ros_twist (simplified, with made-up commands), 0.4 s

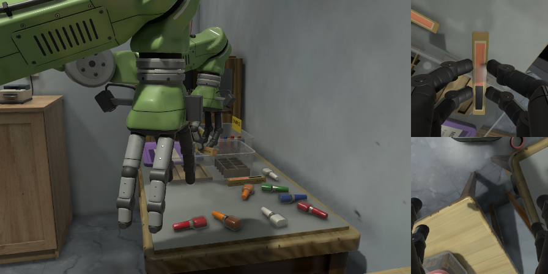R 389 11 160, 0 0 -100, 0 100 0, 126, tips 18 -74 147, 18 74 147, -18 74 147, -18 -74 147. L 343 411 124, -9 -16 -98, -53 -83 18, 13, tips 18 14 146, 18 -14 147, -18 -14 146, -18 15 146. Base. Camera 533 -370 337, -21 95 -23, 97 22 1

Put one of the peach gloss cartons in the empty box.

right_twist: {linear: {x: 0.000, y: 0.001, z: 0.000}, angular: {x: 0.00, y: 0.00, z: 0.00}}
right_gripper: {position: 0.126}
right_thumb: {thumb_x: 0.000, thumb_y: 0.000, thumb_z: 0.000}
right_index: {index_x: 0.000, index_y: 0.000, index_z: 0.000}
right_middle: {middle_x: 0.000, middle_y: 0.000, middle_z: 0.000}
right_ring: {ring_x: 0.000, ring_y: 0.000, ring_z: 0.000}
left_twist: {linear: {x: -0.155, y: 0.123, z: -0.067}, angular: {x: -0.15, y: 0.15, z: -1.06}}
left_gripper: {position: 0.000}
left_thumb: {thumb_x: 0.000, thumb_y: 0.000, thumb_z: 0.000}
left_index: {index_x: 0.000, index_y: 0.000, index_z: 0.000}
left_middle: {middle_x: 0.000, middle_y: 0.000, middle_z: 0.000}
left_ring: {ring_x: 0.000, ring_y: 0.000, ring_z: 0.000}
cmd_vel: {linear: {x: 0.000, y: 0.000}, angular: {z: 0.000}}
